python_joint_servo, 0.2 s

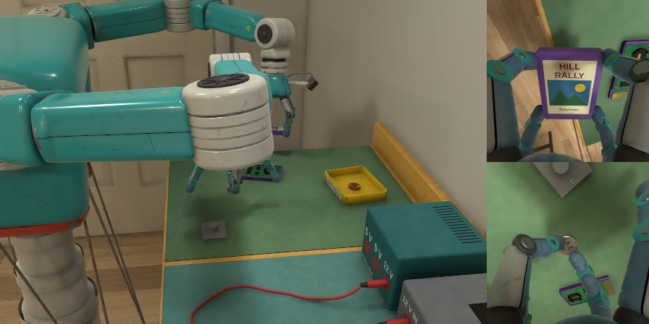R joints 92 56 -79 121 95 -82 -4, 387 -157 861, 1 0 -100, 5 100 0, 11, tips 0 -14 122, 82 0 119, 0 11 122, -81 0 119. L joints 93 36 -79 75 -74 78 -10, 528 72 860, -7 -20 -98, 41 -90 15, 80, tips 0 48 123, 43 0 123, 0 -45 123, -46 0 123. Torso joints 332. Base. Camera 224 -931 1329, 20 86 -47, 97 -23 -1
right.servo_j([1.613, 0.977, -1.387, 2.107, 1.663, -1.425, -0.070])
right.gripper.move(0.011)
right.move_thumb(0.000, -0.014, 0.122)
right.move_index(0.082, 0.000, 0.119)
right.move_middle(0.000, 0.011, 0.122)
right.move_ring(-0.081, 0.000, 0.119)
left.servo_j([1.628, 0.632, -1.380, 1.309, -1.299, 1.367, -0.177])
left.gripper.move(0.080)
left.move_thumb(0.000, 0.048, 0.123)
left.move_index(0.043, 0.000, 0.123)
left.move_middle(0.000, -0.045, 0.123)
left.move_ring(-0.046, 0.000, 0.123)
torso.move(0.332)
base.move(0.000, 0.000, 0.000)

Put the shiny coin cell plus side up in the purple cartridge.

right.servo_j([1.640, 0.822, -1.391, 1.898, 1.669, -1.444, 0.019])
right.gripper.move(0.000)
right.move_thumb(0.000, 0.000, 0.114)
right.move_index(0.077, 0.000, 0.122)
right.move_middle(0.000, -0.008, 0.109)
right.move_ring(-0.077, 0.000, 0.121)
left.servo_j([1.628, 0.633, -1.380, 1.310, -1.298, 1.367, -0.177])
left.gripper.move(0.065)
left.move_thumb(-0.001, 0.024, 0.119)
left.move_index(0.010, -0.004, 0.113)
left.move_middle(-0.009, -0.004, 0.108)
left.move_ring(-0.004, -0.003, 0.109)
